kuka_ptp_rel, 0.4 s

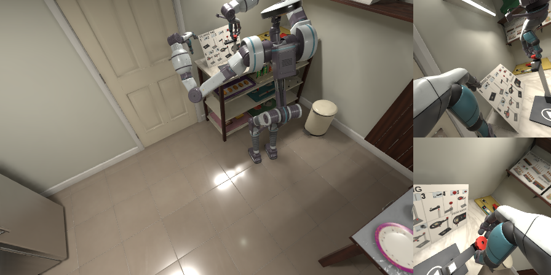R joints 156 0 -97 108 107 -107 150, 500 175 1181, -1 -1 -100, 64 -76 0, 41, tips 21 27 153, 34 88 155, 9 89 154. L joints 30 54 47 113 102 -87 -17, 529 529 1160, 30 -39 -87, -76 45 -46, 119, tips 21 14 152, 30 -130 154, 6 -130 154. Torso joints 418. Base. Camera -1176 701 1976, 63 -5 -77, -22 -97 -11

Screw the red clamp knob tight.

R: PTP_REL {A1 -5.38, A2 9.52, A3 5.79, A4 11.20, A5 -18.60, A6 11.59, A7 -33.52}
R: GRIP(41.7)
L: PTP_REL {A1 -0.03, A2 -0.04, A3 -0.03, A4 -0.02, A5 -0.03, A6 0.00, A7 -0.05}
